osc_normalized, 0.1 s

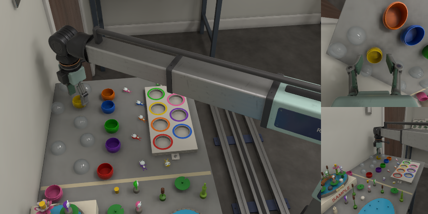R 289 -889 38, 0 0 -100, 2 100 0, 62. Base. Camera 720 -101 861, -51 -48 -72, -68 73 0

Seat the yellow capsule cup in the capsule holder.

[0.001, 0.000, -0.012, 0.000, 0.000, 0.000, -0.29, 0.000, 0.000, 0.000]
